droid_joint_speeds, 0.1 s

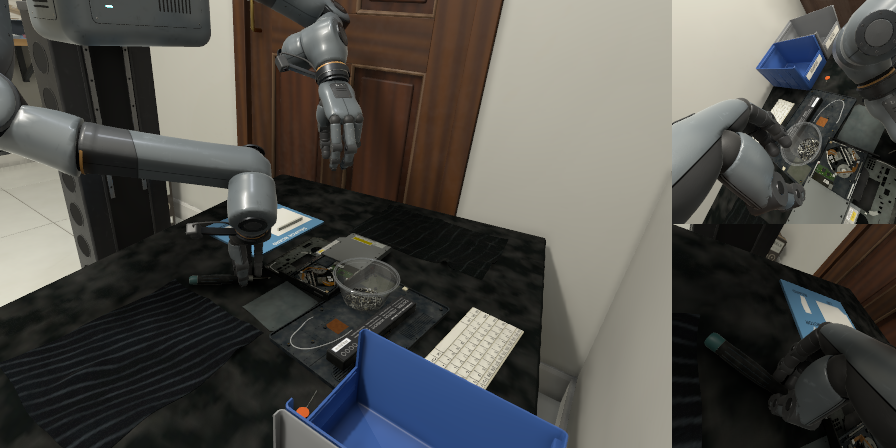R joints 26 24 -57 85 73 -79 -93, 373 -23 516, 0 0 -100, -77 64 0, 14, tips 17 32 123, 25 62 125, 6 62 125, -13 54 120. L joints 22 71 -53 136 30 -54 46, 452 137 739, -1 1 -100, -86 51 1, 44, tips 16 -16 123, 26 -77 124, 6 -77 124, -13 -40 66. Torso joints 527. Base. Camera 883 -468 960, -50 74 -44, 81 59 7

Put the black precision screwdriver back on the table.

[-0.01, 0.08, 0.04, 0.20, 0.01, -0.08, 0.11, 0.69, -0.006, -0.012, 0.007, 0.001, 0.021, 0.000, 0.000, 0.000, 0.000, -0.001, -0.015, 0.000, 0.00, 0.00, 0.00, 0.00, 0.00, 0.00, 0.00, 0.54, 0.000, 0.000, 0.000, 0.000, 0.000, 0.000, 0.000, 0.000, 0.000, 0.000, 0.000, 0.000, 0.000, 0.000, 0.000, 0.00]
